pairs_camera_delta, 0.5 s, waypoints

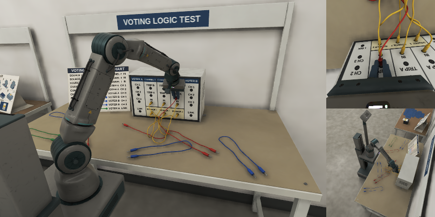R 74 -66 1144, 18 60 78, -96 -8 27, 10. Base. Camera 544, -4 -92 -39

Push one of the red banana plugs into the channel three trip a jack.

position x=+5 y=-7 z=+16 rotation rx=+0.2 ry=+0.0 rz=-0.1 grip=-10 | base forward=+0 left=+0 turn_left=+0.0
